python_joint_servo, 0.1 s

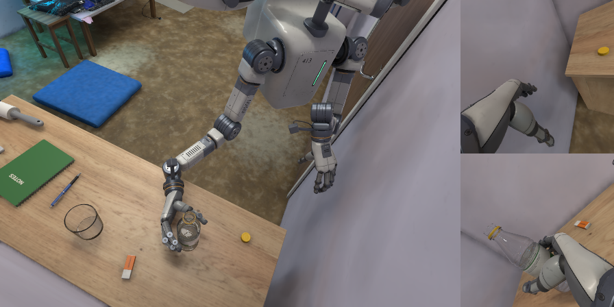R joints 8 14 64 70 91 -57 -5, 438 -497 89, 87 49 0, 49 -87 0, 84, tips 15 -1 125, 21 97 126, 4 98 126, -12 95 122, -28 95 107. L joints 29 -9 -53 113 -13 -115 47, 377 -69 117, 0 0 -100, -100 0 0, 96, tips 15 12 123, 21 -106 124, 4 -106 125, -13 -107 122, -28 -104 102. Torso joints 586. Camera 649 -569 792, -50 32 -80, 34 93 15
right.servo_j([0.142, 0.245, 1.112, 1.219, 1.593, -0.990, -0.079])
right.gripper.move(0.084)
right.move_thumb(0.015, -0.001, 0.125)
right.move_index(0.021, 0.097, 0.126)
right.move_middle(0.004, 0.098, 0.126)
right.move_ring(-0.012, 0.095, 0.122)
right.move_little(-0.028, 0.095, 0.107)
left.servo_j([0.503, -0.153, -0.927, 1.978, -0.228, -2.005, 0.823])
left.gripper.move(0.096)
left.move_thumb(0.015, 0.012, 0.123)
left.move_index(0.021, -0.106, 0.124)
left.move_middle(0.004, -0.106, 0.125)
left.move_ring(-0.013, -0.107, 0.122)
left.move_little(-0.028, -0.104, 0.102)
torso.move(0.586)

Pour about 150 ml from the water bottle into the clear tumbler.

right.servo_j([0.166, 0.229, 1.087, 1.222, 1.573, -0.963, -0.079])
right.gripper.move(0.078)
right.move_thumb(0.015, 0.002, 0.125)
right.move_index(0.021, 0.095, 0.126)
right.move_middle(0.004, 0.095, 0.125)
right.move_ring(-0.012, 0.094, 0.122)
right.move_little(-0.027, 0.095, 0.107)
